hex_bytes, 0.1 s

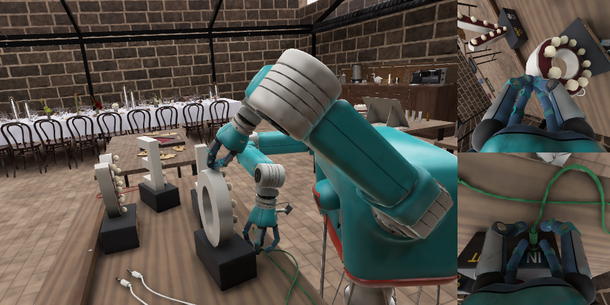R 52 493 726, -19 98 -10, -29 -15 -94, 33, tips 0 -23 123, 24 0 123, 0 24 123, -23 0 123. L -59 231 724, -61 76 21, 74 45 50, 0, tips 0 5 124, 6 0 124, 0 -6 124, -5 0 122. Base. Camera 546, -2 27 96, 100 8 0

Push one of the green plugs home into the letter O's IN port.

8307D07F882381D80EBBF800800800800800800800800800800800800800800800800800800FFF800800800800800800800800800800800800800800800
